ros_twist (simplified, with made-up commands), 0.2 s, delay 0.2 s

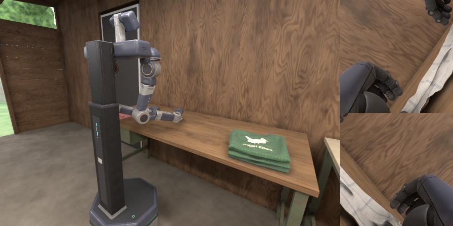R 528 -118 834, 72 24 -66, 52 44 73, 26, tips 15 27 125, 21 67 126, 4 68 126, -13 67 121, -28 70 109. L 457 69 833, 74 21 -64, -67 24 -70, 26, tips 15 -26 124, 21 -67 126, 4 -67 125, -13 -68 122, -28 -70 109. Base. Camera -634 -905 1243, 77 58 -26, 61 -79 2

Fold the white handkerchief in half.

right_twist: {linear: {x: -0.036, y: -0.010, z: 0.016}, angular: {x: -0.11, y: 0.38, z: -0.02}}
right_gripper: {position: 0.026}
right_thumb: {thumb_x: 0.000, thumb_y: 0.000, thumb_z: 0.000}
right_index: {index_x: 0.000, index_y: 0.000, index_z: 0.000}
right_middle: {middle_x: 0.000, middle_y: 0.000, middle_z: 0.000}
right_ring: {ring_x: 0.000, ring_y: 0.000, ring_z: 0.000}
right_little: {little_x: 0.000, little_y: 0.000, little_z: 0.000}
left_twist: {linear: {x: -0.037, y: -0.011, z: 0.018}, angular: {x: -0.12, y: 0.40, z: 0.01}}
left_gripper: {position: 0.026}
left_thumb: {thumb_x: 0.000, thumb_y: 0.000, thumb_z: 0.000}
left_index: {index_x: 0.000, index_y: 0.000, index_z: 0.000}
left_middle: {middle_x: 0.000, middle_y: 0.000, middle_z: 0.000}
left_ring: {ring_x: 0.000, ring_y: 0.000, ring_z: 0.000}
left_little: {little_x: 0.000, little_y: 0.000, little_z: 0.000}
cmd_vel: {linear: {x: 0.000, y: 0.000}, angular: {z: 0.00}}
